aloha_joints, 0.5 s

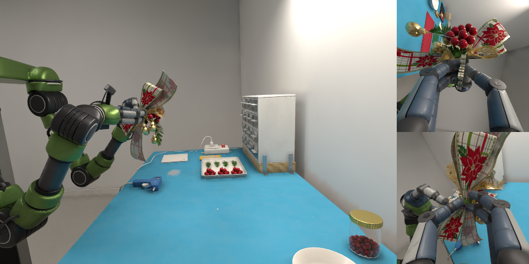R joints 11 29 116 -75 90 -107, 595 -85 319, 59 80 -8, 75 -59 -31, 2, tips 0 -7 141, 12 17 148, -12 8 144. L joints -9 17 124 90 -39 133, 573 -42 317, 43 -90 -5, 10 -1 99, 0, tips 0 8 144, 12 -9 146, -12 -10 147. Torso joints 425. Camera 808 -790 364, -3 99 -17, 100 2 -6
[-0.156, 0.292, 2.161, 1.564, -0.677, 2.329, 0.00, 0.000, 0.008, 0.144, 0.012, -0.009, 0.146, -0.012, -0.010, 0.147, 0.192, 0.501, 2.030, -1.312, 1.577, -1.869, 0.02, 0.000, -0.007, 0.141, 0.012, 0.017, 0.148, -0.012, 0.008, 0.144, 0.425]

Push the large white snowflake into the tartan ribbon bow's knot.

[-0.167, 0.295, 2.157, 1.569, -0.675, 2.327, 0.00, 0.000, -0.022, 0.124, 0.012, 0.016, 0.132, -0.012, 0.016, 0.132, 0.178, 0.496, 2.033, -1.330, 1.567, -1.875, 0.00, 0.000, 0.006, 0.135, 0.012, -0.003, 0.139, -0.012, -0.004, 0.139, 0.425]
